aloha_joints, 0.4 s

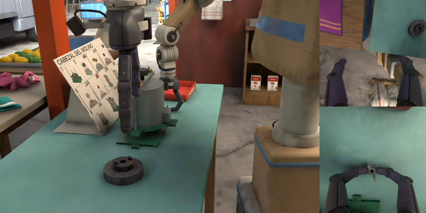R joints 73 49 -126 72 -40 2 -51, 351 -455 -1, 0 0 -100, -98 18 0, 14, tips 0 -17 131, 0 14 131. L joints 121 44 -114 101 -84 21 -126, 392 338 329, 0 0 -100, 0 -100 0, 126, tips 0 75 146, 0 -74 147. Torso joints 600. Base. Camera 323 855 522, 4 -93 -36, -100 -4 -3
[2.117, 0.761, -1.998, 1.762, -1.459, 0.368, -2.202, 1.00, 0.000, 0.075, 0.146, 0.000, -0.074, 0.147, 1.279, 0.847, -2.194, 1.264, -0.706, 0.033, -0.886, 0.11, 0.000, -0.017, 0.131, 0.000, 0.014, 0.131, 0.600, 0.000, 0.000, 0.000]

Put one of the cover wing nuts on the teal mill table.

[2.118, 0.761, -1.997, 1.763, -1.460, 0.368, -2.201, 1.00, 0.000, 0.075, 0.146, 0.000, -0.074, 0.147, 1.290, 0.853, -2.193, 1.276, -0.715, 0.031, -0.885, 0.27, 0.000, -0.026, 0.131, 0.000, 0.025, 0.131, 0.600, 0.000, 0.000, 0.000]
